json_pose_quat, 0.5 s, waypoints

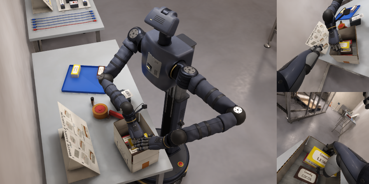R 363 210 194, -10 2 -99, 17 99 0, 49, tips 16 14 124, 20 78 125, 4 78 125, -13 77 121, -28 76 109. L 401 391 341, 0 0 -100, -50 87 0, 30, tips 55 -104 74, 27 -144 97, 4 -153 102, -17 -144 98, -40 -122 85. Base. Camera 1007 1023 1648, -43 -56 -71, -81 59 2
{"right": {"position": [0.363, 0.210, 0.194], "rotation": [0.052, -0.084, -0.995, -0.006], "gripper": 0.049, "thumb": [0.016, 0.014, 0.124], "index": [0.020, 0.078, 0.125], "middle": [0.004, 0.078, 0.125], "ring": [-0.013, 0.077, 0.121], "little": [-0.028, 0.076, 0.109]}, "left": {"position": [0.401, 0.391, 0.341], "rotation": [0.002, 0.260, -0.966, 0.002], "gripper": 0.030, "thumb": [0.055, -0.104, 0.074], "index": [0.027, -0.144, 0.097], "middle": [0.004, -0.153, 0.102], "ring": [-0.017, -0.144, 0.098], "little": [-0.040, -0.122, 0.085]}, "base": [0.000, 0.000, 0.000]}

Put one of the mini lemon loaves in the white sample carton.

{"right": {"position": [0.363, 0.210, 0.104], "rotation": [0.051, -0.084, -0.995, -0.006], "gripper": 0.034, "thumb": [0.016, 0.030, 0.122], "index": [0.020, 0.070, 0.124], "middle": [0.004, 0.073, 0.124], "ring": [-0.012, 0.076, 0.122], "little": [-0.027, 0.075, 0.109]}, "left": {"thumb": [0.056, -0.105, 0.075], "middle": [0.005, -0.153, 0.102], "little": [-0.040, -0.123, 0.085]}}
